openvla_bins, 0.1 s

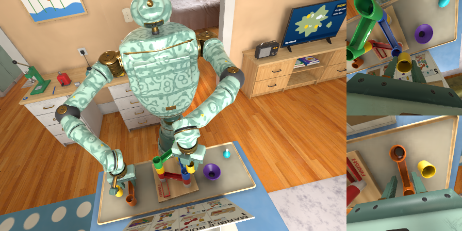R -204 318 788, 12 72 69, -97 22 -6, 40. L 67 193 668, 14 71 69, 92 17 -36, 36. Base. Camera 814, -13 -71 -69

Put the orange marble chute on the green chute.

129 131 131 128 128 128 92 122 129 131 128 128 128 0 128 128 128
